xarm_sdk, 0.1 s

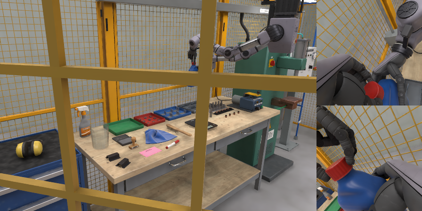R 697 153 351, -1 93 -36, 100 1 1, 51, tips 15 13 124, 23 79 125, 5 79 125, -14 79 122, -34 77 109. L 696 158 441, 0 0 -100, -53 85 0, 30, tips 21 -24 124, 23 -70 125, 5 -68 125, -12 -42 56, -28 -40 51. Base. Camera -307 2221 731, 54 -79 -30, -83 -56 1
right.set_servo_cartesian([697.2, 152.7, 351.3, 178.9, -68.8, 91.7])
right.set_gripper_position(453)
right.move_thumb(15.1, 12.7, 124.5)
right.move_index(23.4, 78.7, 125.2)
right.move_middle(5.0, 79.0, 124.9)
right.move_ring(-13.6, 78.8, 121.5)
right.move_little(-34.4, 77.1, 109.1)
left.set_servo_cartesian([696.4, 158.4, 440.7, -179.8, 0.1, -148.2])
left.set_gripper_position(265)
left.move_thumb(21.3, -24.1, 123.8)
left.move_index(22.6, -70.4, 125.2)
left.move_middle(5.0, -67.6, 124.7)
left.move_ring(-11.7, -42.5, 55.9)
left.move_little(-27.8, -40.3, 50.7)
base.move(0.0, 0.0, 0.0)

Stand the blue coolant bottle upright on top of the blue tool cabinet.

right.set_servo_cartesian([697.0, 152.3, 353.7, 179.9, -68.9, 91.7])
right.set_gripper_position(321)
right.move_thumb(20.1, 56.7, 110.0)
right.move_index(22.4, 58.2, 121.2)
right.move_middle(5.0, 67.0, 122.8)
right.move_ring(-14.7, 74.0, 120.9)
right.move_little(-37.4, 73.0, 109.0)
left.set_servo_cartesian([695.8, 157.9, 442.3, -179.8, 0.1, -149.2])
left.set_gripper_position(153)
left.move_thumb(21.9, -23.6, 123.9)
left.move_ring(-11.6, -42.5, 55.8)
left.move_little(-27.4, -39.6, 51.3)
